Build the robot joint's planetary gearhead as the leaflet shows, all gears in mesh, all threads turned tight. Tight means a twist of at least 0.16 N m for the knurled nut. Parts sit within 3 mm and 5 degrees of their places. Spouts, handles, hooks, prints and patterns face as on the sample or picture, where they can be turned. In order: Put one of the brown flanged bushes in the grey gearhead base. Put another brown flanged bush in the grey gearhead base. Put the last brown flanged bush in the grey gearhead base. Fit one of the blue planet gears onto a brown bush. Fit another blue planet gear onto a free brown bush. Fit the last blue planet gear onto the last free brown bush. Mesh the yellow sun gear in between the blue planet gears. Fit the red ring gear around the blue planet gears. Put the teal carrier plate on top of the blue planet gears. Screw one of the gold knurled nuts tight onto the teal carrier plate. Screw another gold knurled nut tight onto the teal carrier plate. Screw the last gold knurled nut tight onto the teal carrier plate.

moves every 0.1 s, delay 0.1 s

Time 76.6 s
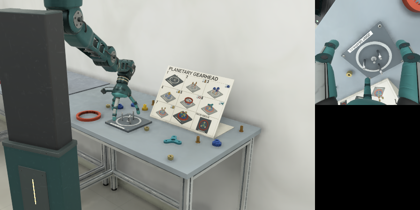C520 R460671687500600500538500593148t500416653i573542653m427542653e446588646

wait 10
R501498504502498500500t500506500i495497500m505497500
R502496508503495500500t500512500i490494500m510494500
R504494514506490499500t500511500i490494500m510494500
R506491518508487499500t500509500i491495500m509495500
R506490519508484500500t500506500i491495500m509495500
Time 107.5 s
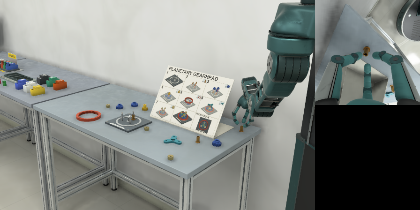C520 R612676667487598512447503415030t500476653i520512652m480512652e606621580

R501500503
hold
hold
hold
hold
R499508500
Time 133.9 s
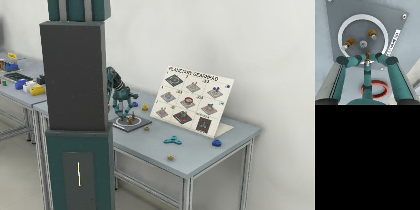C520 R459678696500600500412500453010t500487651i512507651m488507651e436649629

hold
R500501500
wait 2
Rt500503498i497497498m503498498
R500500500t500499500i500500501m501500500
Ri501500500m499500500
R500499500t500498500i501501500m499501500
R500495500t500498500i502501500m498501500
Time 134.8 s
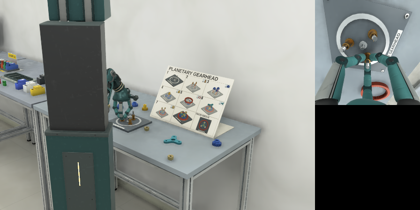C520 R459680696500600500412500453012t500486651i513507652m487507651e436650628

R500490500t500497500i503501500m497501500
R500484500t500491500i508505500m492505500
R502479499t500485501i513507501m487507501
R512472494500502500500t500482501i516509501m484509501
R525469487500504500500t500481501i517510501m483510501
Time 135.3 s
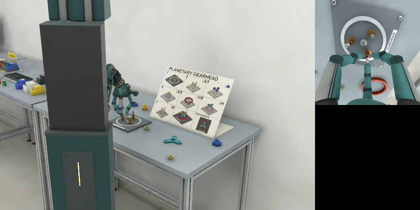C520 R460672695500600500412500453036t500473652i522513652m478513652e436649631

R538477479500507500500t500486500i514508500m486508500
R547489474499508500500t500491500
R550497472499509500500
R551499472500509499500
R550500472500509499500
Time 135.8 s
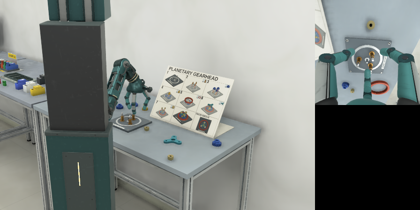C520 R481664683500600500406500465072t500456652i538522652m462522652e442649632

R550501472500508499500
R550501473500508499500
R550501473499509500500
R551500472499509500500
R551501472500509499500
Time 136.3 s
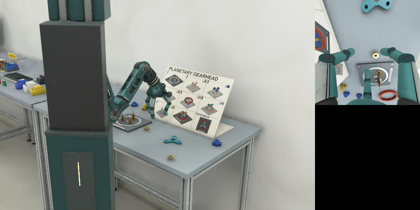C520 R507665669499600500402499480072t500456652i539522652m461522652e450648630

R550501472500508499500
R549502472500508499500
R549502473500509499500
R550502473500509499500
R551502473500509499500
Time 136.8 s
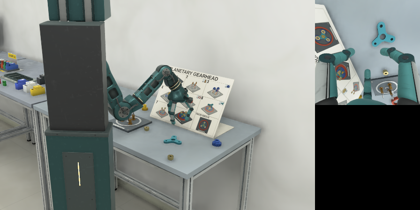C520 R530666655500600500400500494072t500456652i539522652m461522652e463644629

R550503472500509499500
R550504472499509499500
R550504473499508499500
R550505473500508499500
R548507474500509499500
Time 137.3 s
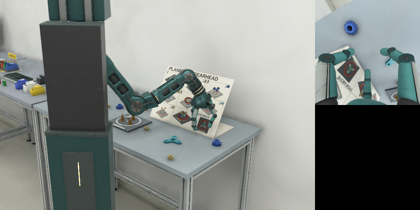C520 R558668639499600500401500511072t500456652i539522652m461522652e480636626

R542512477500508499500
R533516482500506499500
R519515490
R507511497
R501506501
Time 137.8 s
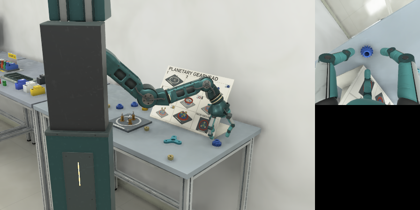C520 R575674629499600500402499521072t500456652i539522652m461522652e493626623

hold
hold
hold
hold
R500508501500499500500t500505500i495497500m505497500
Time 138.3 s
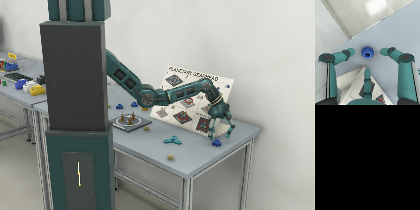C520 R575675629500600500402500521072t500456652i539522652m461522652e493627623

R500515501500498500500t500511500i490494500m509495500
R499517501500498500500t500512500i490494500m510494500
R500513501500498500500t500512500i490494500m510494500
R500508500t500512500i490494500m510494500
Rt500512500i490494500m510494500
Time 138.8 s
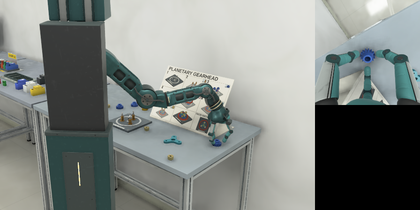C520 R575682630500600500402500518046t500470652i527516652m473516652e492627623

Rt500512500i490494500m510494500
Rt500505500i495497500m509495500
Rt500504500i495497500m504498500
Rt500503498i495497497m504498497
Rt500507496i491495495m508496495
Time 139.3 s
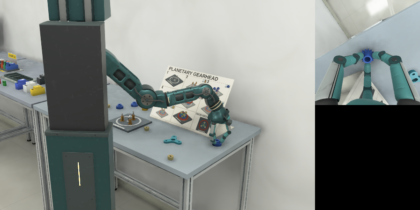C520 R575681629500600500402500518027t500480653i520511654m481511654e492627622

R500496500t500510495i487493493m512493493
R499486501
R496472503500499499500
R489459507500497500500
R478459515500494500500
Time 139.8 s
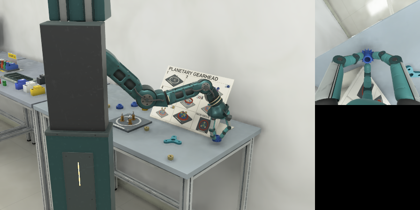C520 R574674630501600500401501517027t500480653i520511653m480511653e492628623

R466468524500491500500
R456483530500489501500
R451493533500488501500
R450499534500487501500
R450501534500487501500
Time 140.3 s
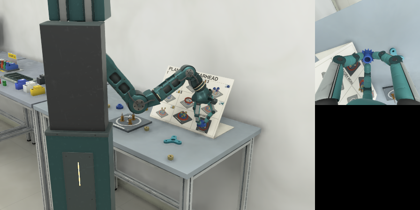C520 R557663642501600500400501502027t500480653i520511653m480511653e482635627

R451501533500487501500
R451501533500487501500
R451501533500487501500
R450501534500487501500
R451500533500487501500
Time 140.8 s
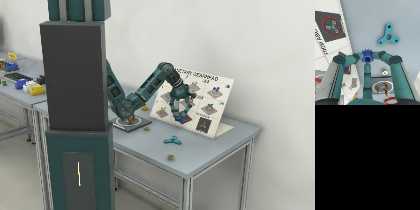C520 R530663661501600500403501477027t500480653i520511653m480511653e466643631

R452500533500488501500
R452500533500488501500
R451501533500487501500
R451501533500487501500
R451500533501488500500
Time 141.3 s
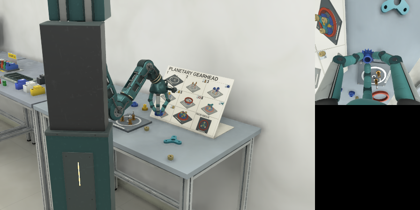C520 R505663679501600499410500455027t500480653i520511653m480511653e454646633

R452500533501488500500
R452501532500487501500
R454502531500488501500
R458503528500489501500
R469504521500492501500
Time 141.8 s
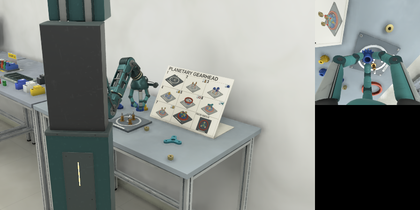C520 R481664696501600499422500437027t500480653i520511653m480511653e445647637

R482505512500495501500
R493504506
R498503502
R500501500501500500500
hold
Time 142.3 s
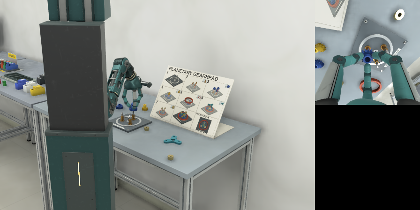C520 R474666701500600499426500433027t500480653i520511653m480511653e443647639

hold
hold
R499502500
R499504500500501500500
R499509500
R500513500
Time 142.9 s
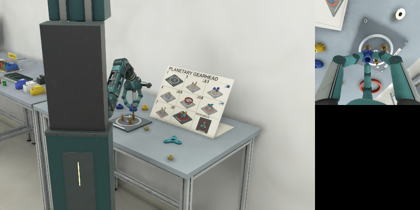C520 R474666701500600500426500433027t500480653i520511653m480511653e442647638

R500514500
R500512499
R500511500
R500510500
R500512500
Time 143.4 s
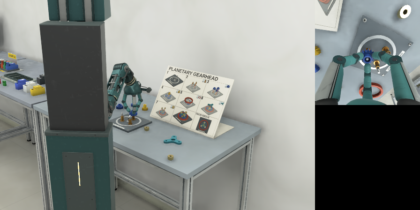C520 R474673700500600500426500433027t500480653i520511653m480511653e441648635

R500513500
R500511500
R500508500
R500504500
hold
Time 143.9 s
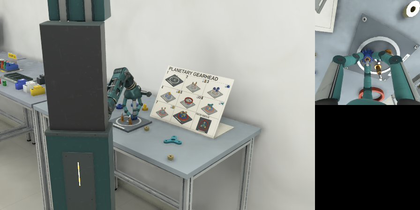C520 R474678701500600500426500433027t500480653i520511653m480511653e440649632

hold
Rt500507497i490494495m509495496
Rt500494499i501501498m498501498
Rt500481500i514508499m486508500
R500499500t500476500i519511500m481511500
R500494500m483510501
R500489500t500492500
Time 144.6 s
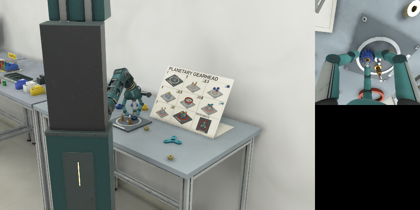C520 R474679700500600500426500433053t500464652i530517652m471517652e440649632

R500484500
R500480503
R499475517500498500500
R498473532500496500500
R498481545500494500500
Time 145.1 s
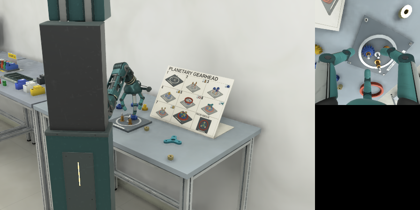C520 R474670703501600500426501432072t500456652i539522653m461522652e442647638

R498492552500493500500
R497499556500492500500
R497502556500493500500
R497504555500493500500
R498506555501493500500
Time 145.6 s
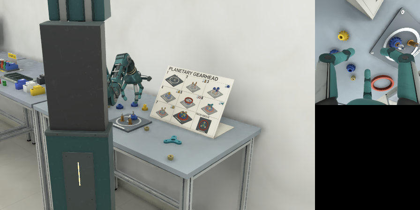C520 R473665729500600499435500424073t500456652i539522653m461522652e446637659

R498509555501492500500
R498512554501493500500
R498517545501494500500
R498520533502496500500
R499518518
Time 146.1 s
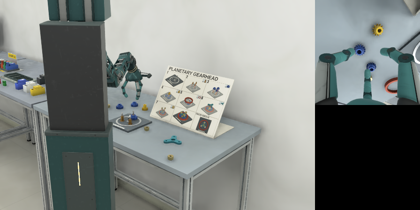C520 R472670756500600498445499417073t500456652i539522653m461522652e448620678

R500512507
R500506501
R500503500
hold
R501501500500499500500
